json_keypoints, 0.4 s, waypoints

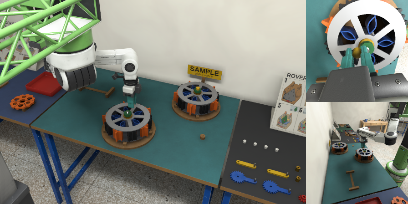R 661 -23 159, 1 0 -100, -99 -11 -1, 20. Base. Camera -287 -543 984, 73 32 -60, 40 -92 0
{"arm": {"points": [659.9, -22.6, 278.7, 680.2, -20.6, 158.8, 640.9, -24.8, 158.6]}, "base": [0.0, 0.0, 0.000]}

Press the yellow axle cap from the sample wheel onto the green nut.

{"arm": {"points": [636.0, -9.4, 265.5, 650.2, -7.7, 145.5, 621.5, -10.8, 145.5]}}
